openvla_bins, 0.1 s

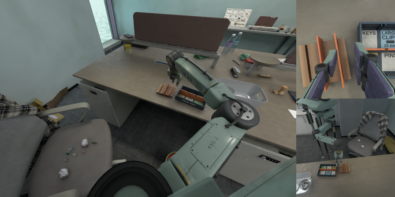R 198 -121 762, 25 35 90, 83 40 -39, 28. Base. Camera 1330, 0 -70 -72

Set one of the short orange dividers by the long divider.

125 127 129 128 122 121 60 128 128 128
